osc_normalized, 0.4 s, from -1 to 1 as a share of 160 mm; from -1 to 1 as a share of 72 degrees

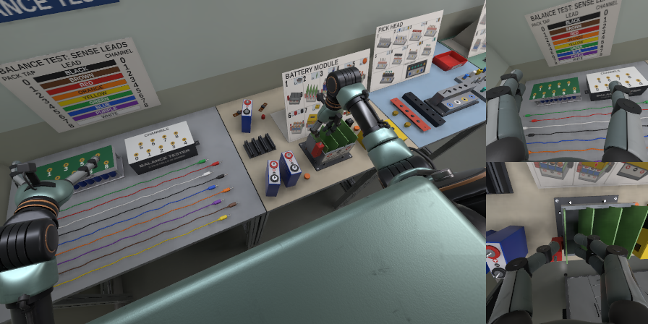R 475 -504 158, -1 -7 -100, 1 -100 7, 22, tips 0 -20 145, 12 19 146, -12 19 147. L 530 281 349, 93 4 -37, -5 -97 -25, 126, tips 0 75 145, 12 -74 147, -12 -74 147. Base. Camera 115 -27 801, 47 -20 -86, -39 -92 0

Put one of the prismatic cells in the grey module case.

[-0.017, 0.056, 0.134, 0.003, 0.006, 0.082, -0.58, 0.000, -0.205, 0.002, 0.000, 0.210, 0.002, 0.000, 0.206, 0.002, 0.000, 0.000, 0.000, 0.000, 0.000, 0.000, -1.00, 0.000, 0.000, 0.000, 0.000, 0.000, 0.000, 0.000, 0.000, 0.000, 0.000, 0.000, 0.000]
